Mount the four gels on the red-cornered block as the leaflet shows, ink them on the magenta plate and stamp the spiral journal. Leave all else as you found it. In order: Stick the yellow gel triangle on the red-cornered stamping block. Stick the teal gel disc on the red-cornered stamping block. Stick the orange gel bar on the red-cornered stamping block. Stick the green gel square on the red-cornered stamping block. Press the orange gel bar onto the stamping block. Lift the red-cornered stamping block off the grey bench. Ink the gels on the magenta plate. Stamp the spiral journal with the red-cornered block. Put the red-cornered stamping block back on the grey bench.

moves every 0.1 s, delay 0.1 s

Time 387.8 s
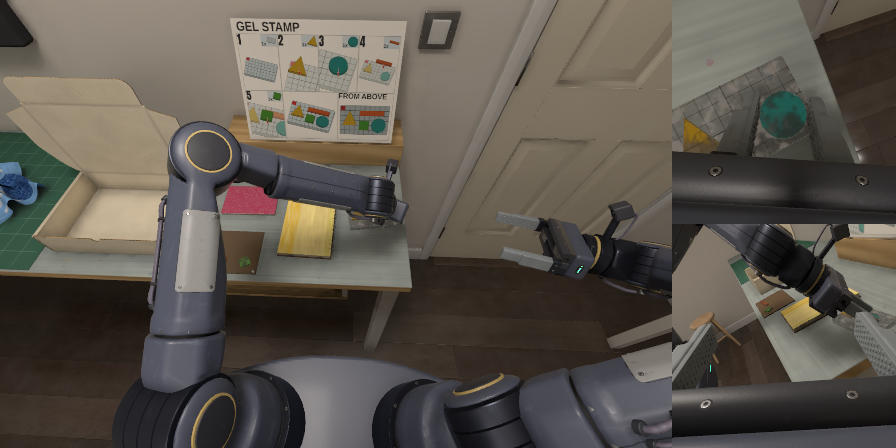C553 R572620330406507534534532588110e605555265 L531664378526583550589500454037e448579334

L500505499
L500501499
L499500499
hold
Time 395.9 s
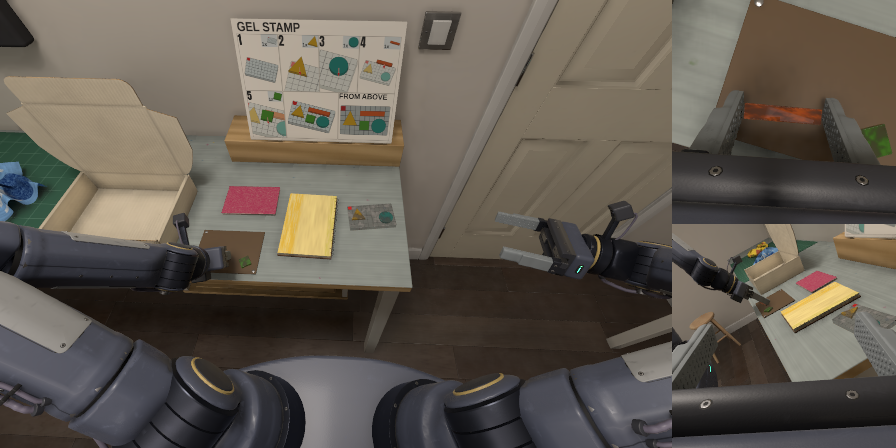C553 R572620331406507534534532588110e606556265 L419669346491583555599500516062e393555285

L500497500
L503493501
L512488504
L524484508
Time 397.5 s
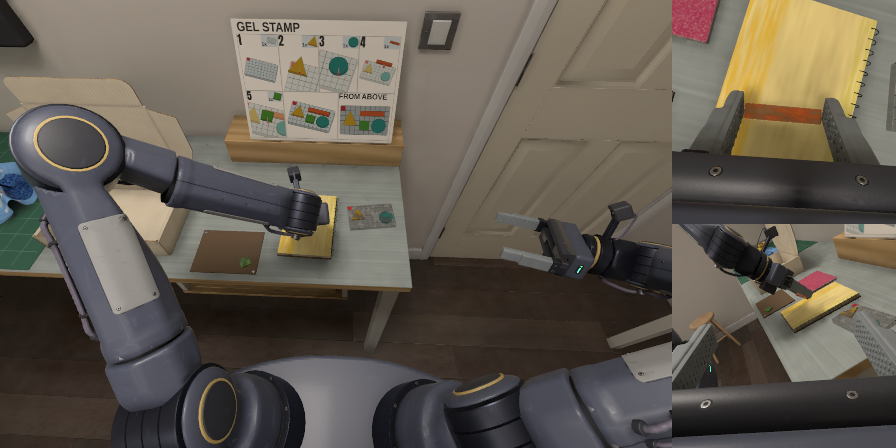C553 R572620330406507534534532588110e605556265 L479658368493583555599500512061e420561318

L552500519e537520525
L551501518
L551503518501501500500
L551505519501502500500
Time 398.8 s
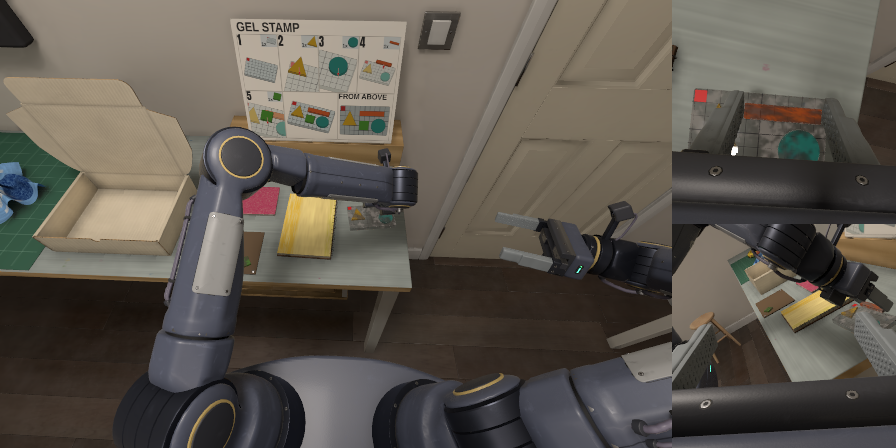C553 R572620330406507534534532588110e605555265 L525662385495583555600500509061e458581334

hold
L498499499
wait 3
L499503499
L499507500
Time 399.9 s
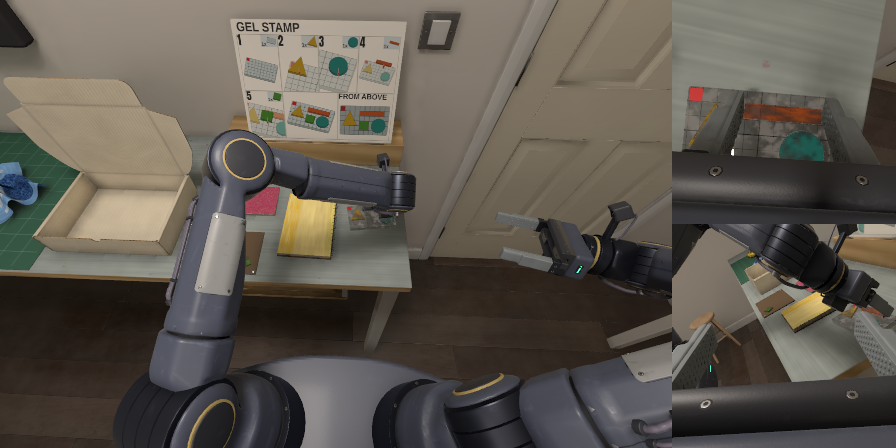C553 R572620330406507534534532588110e605556265 L524666385495583555600500509061e459582335

hold
L499500499500499500500
hold
hold
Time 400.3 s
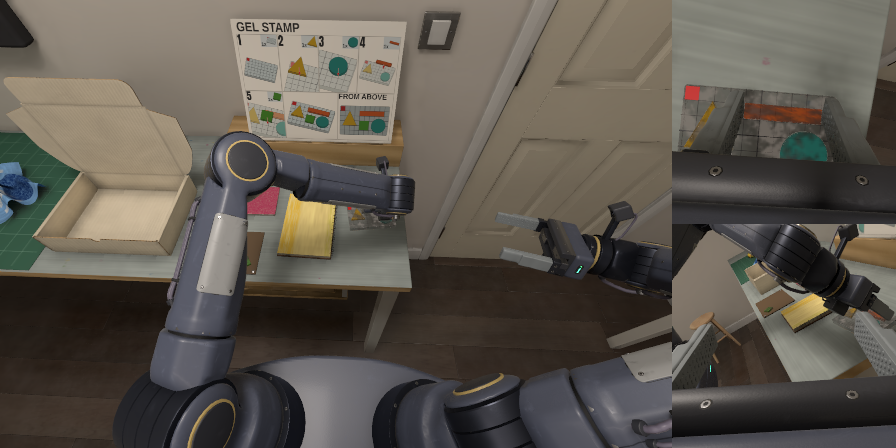C553 R572620330406507534534532588110e605555265 L524667385495583555600500509061e459583335

L499500499500500500503
hold
hold
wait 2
L500498500
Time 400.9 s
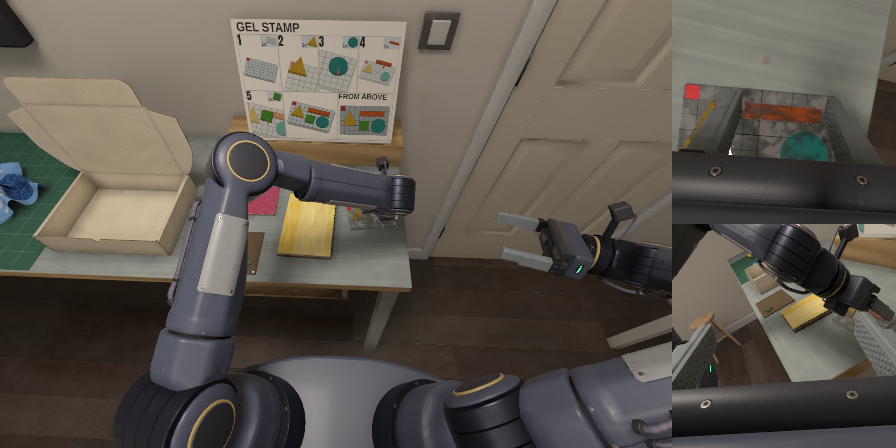C553 R572620330406507534534532588110e605555265 L524668385495583555600500509064e459583335

hold
hold
hold
L499495499
L497492499
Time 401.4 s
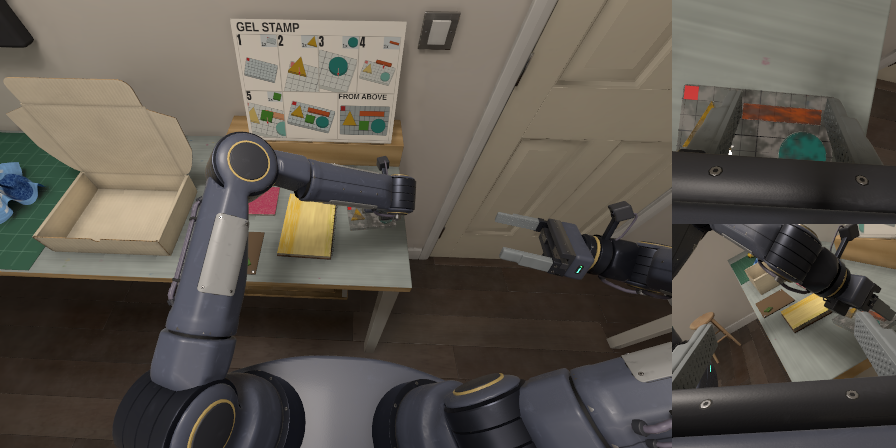C553 R572620330406507534534532588110e605555265 L525667386495583555600500509064e460583335

L489491498500500501500
L479493498500500503500
L474496498500500504500e483495500
L474500498500500504500
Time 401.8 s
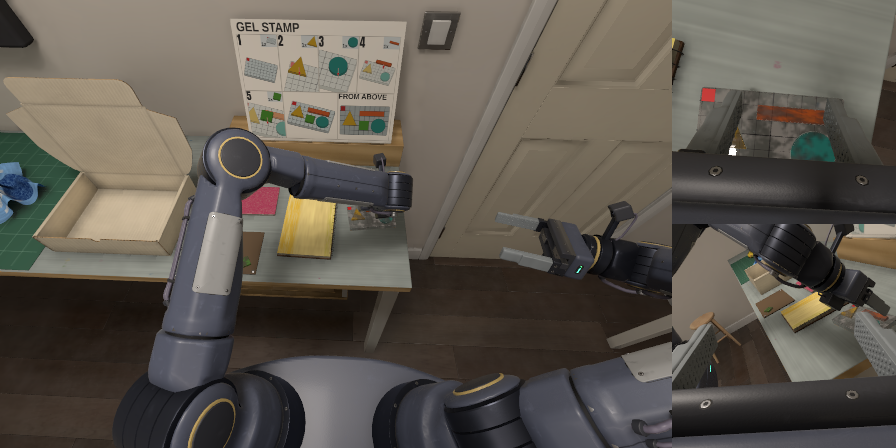C553 R572620330406507534534532588110e605555265 L521665385493583555600502509064e457581334

L483505499
L493507499
L499506499
L499502499
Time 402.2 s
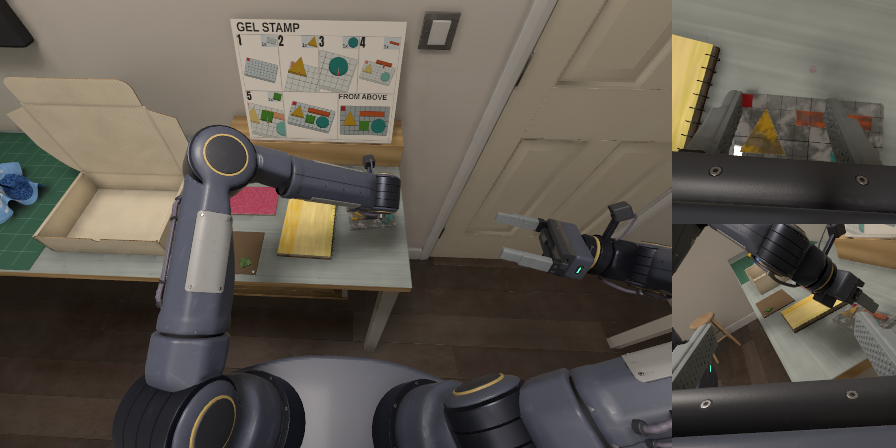C553 R572620330406507534534532588110e605556265 L514666385491583555599505509064e453580335

L499497499
L499492499
L499485499
L500482499
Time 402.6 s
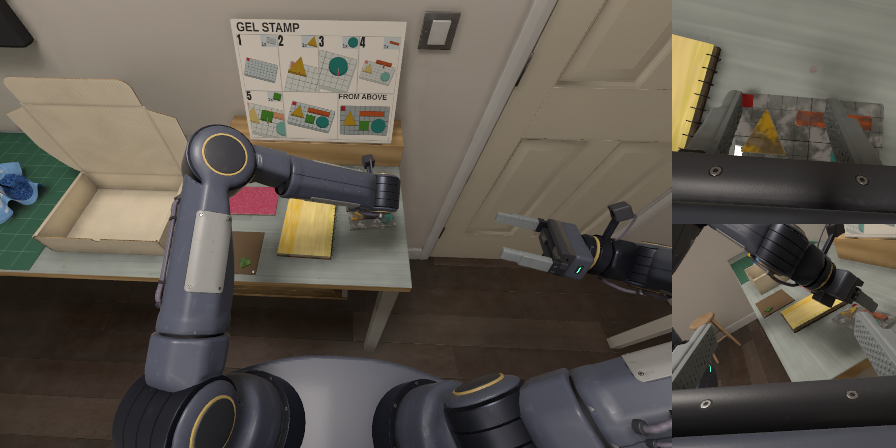C553 R572620330406507534534532588110e605556265 L514666385491583555599505509064e452580334

L500487499
hold
hold
hold
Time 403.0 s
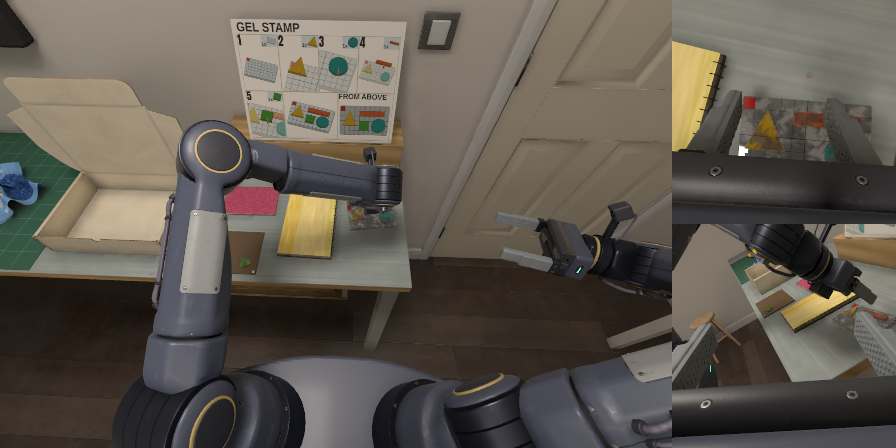C553 R572620330406507534534532588110e605556265 L514660385490583555599505509064e451577333

L492498496500499500475
L484496491500498500500
L470493485500496499500
L461491479500494499500
L453490475500493499500
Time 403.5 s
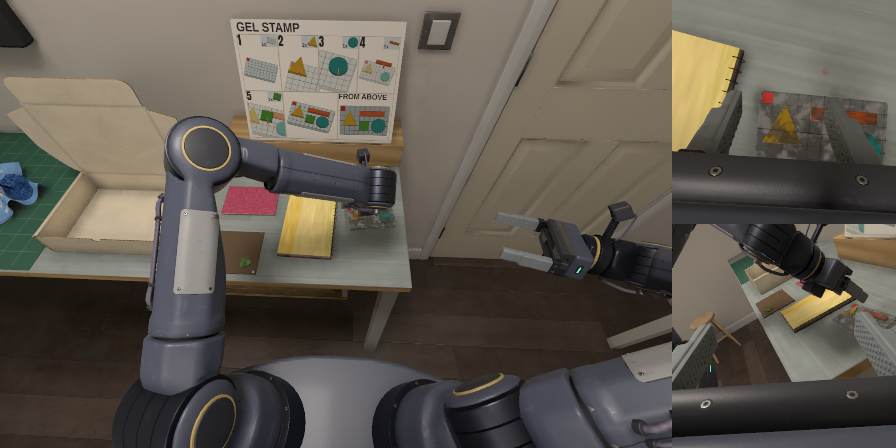C553 R572620330406507534534532588110e605556265 L510659383490583555599505511064e447574332

L451492474500493499500
L449496473500493499500
L448499473499492499500e465484480
L449500473499492499500e467486479
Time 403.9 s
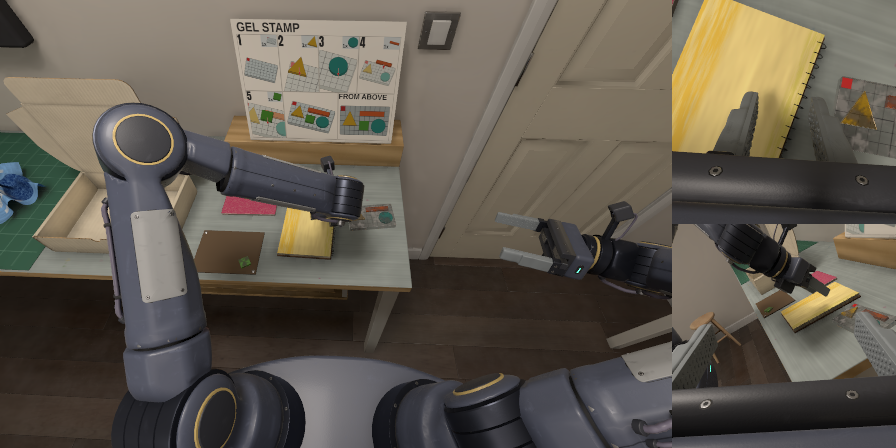C553 R572620330406507534534532588110e605556265 L491656373486583554598503520039e433565325

L450501473500493499500e469486477
L450501473500493499500e471485475
L448502472500492499500
L448504473500492499500
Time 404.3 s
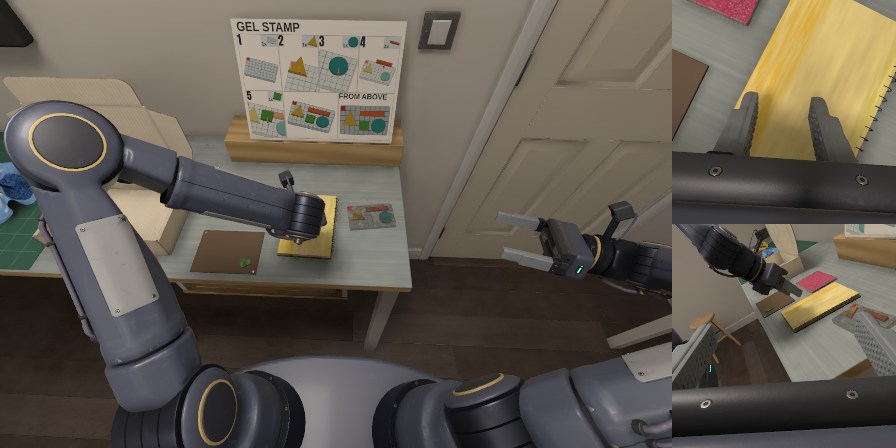C553 R572620330406507534534532588110e605555265 L471656363482583553595502530039e420559315

L451508473500493500500
L452510474500493500500
L457511476500494499500
L467509482500495499500
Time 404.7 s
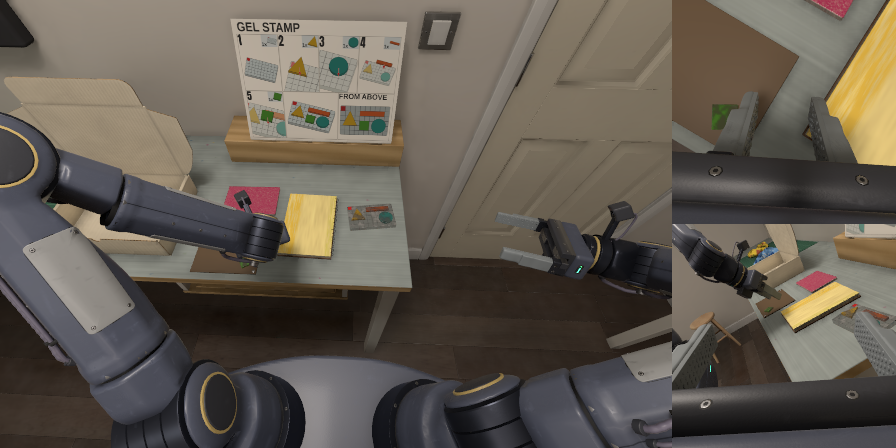C553 R572620330406507534534532588110e606556265 L451659352478583551592501540039e411553304

L478506488500496500500
L489502494
hold
hold
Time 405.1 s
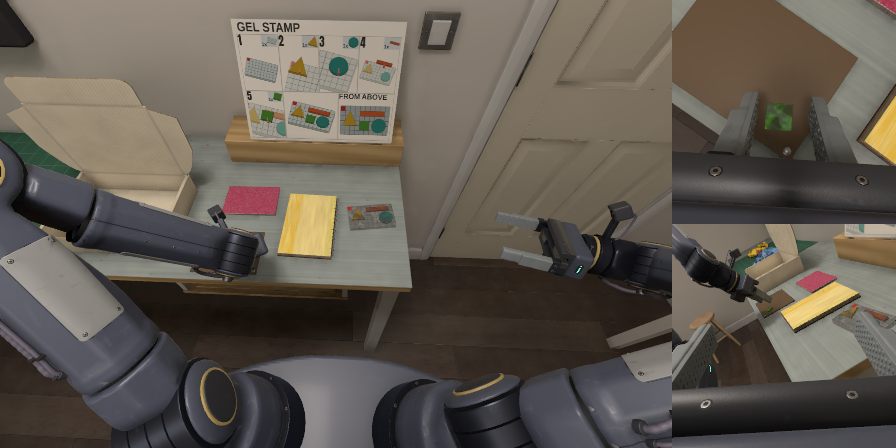C553 R572620331406507534534532588110e606556265 L438662346475583549589500546039e407552299

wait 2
L500500500
hold
L500500500
hold
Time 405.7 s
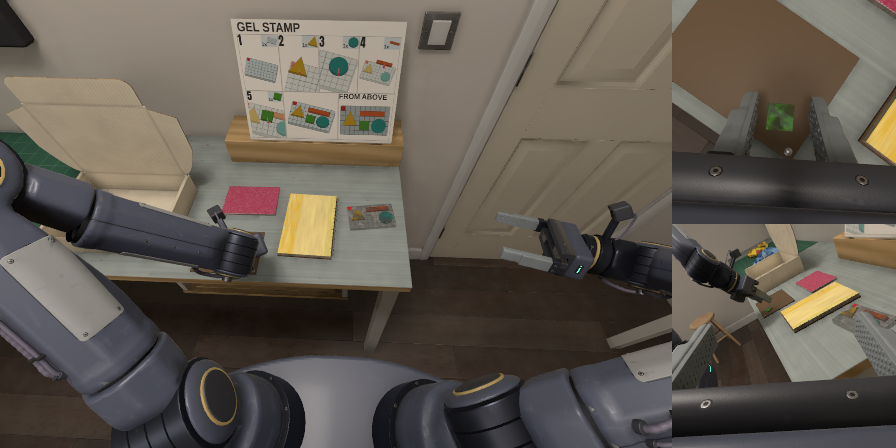C553 R572620331406507534534532588110e606556265 L438662346475583549589500546039e407552300

hold
L499504499
L499510498499500499500
L499514498
L500514499e494515514
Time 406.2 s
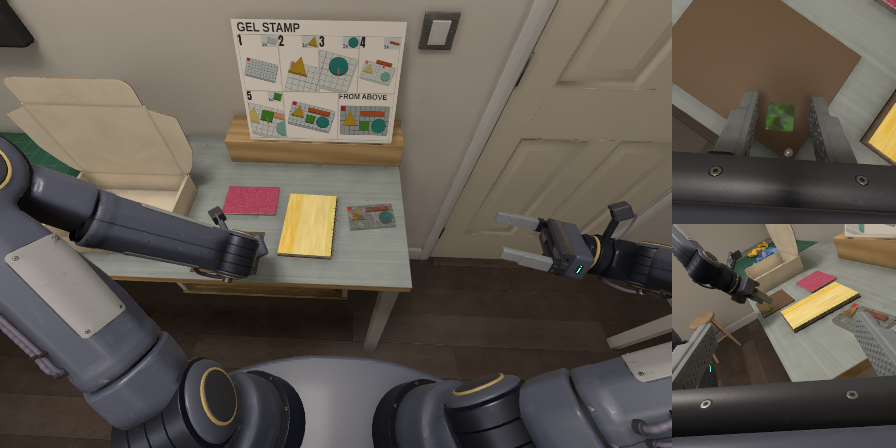C553 R572620331406507534534532588110e605556265 L438664346475584549589500546039e406554301

L499512499
L499508499
hold
hold
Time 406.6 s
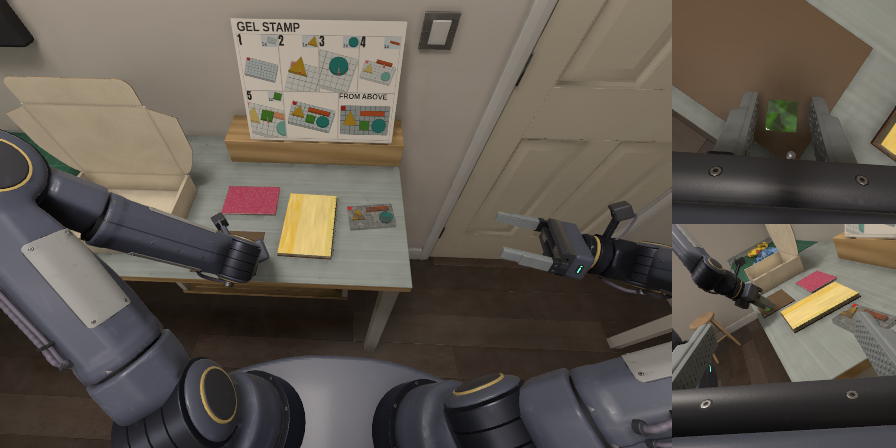C553 R572620331406507534534532588110e605556265 L438669345475584548589500546039e405559306

hold
L500500499500500500483
hold
hold
hold
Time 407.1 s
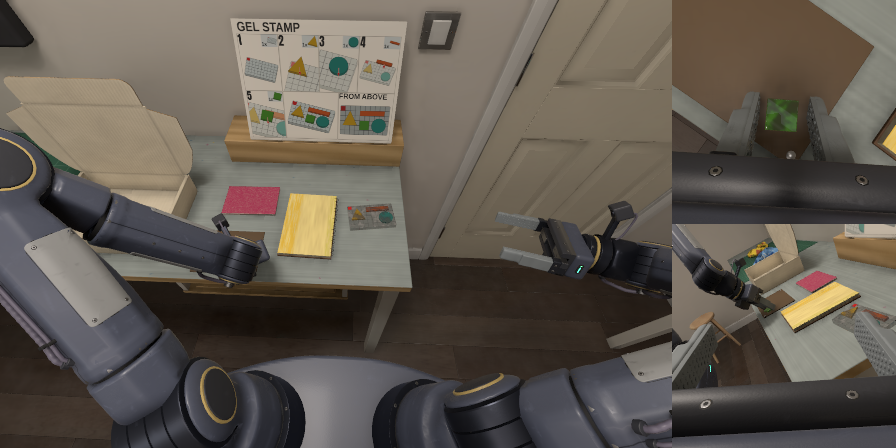C553 R572620331406507534534532588110e605556265 L438669345475584548589500546030e405559306

hold
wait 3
L500496499500501500500
L502493500500502500500
L507489502501505500500
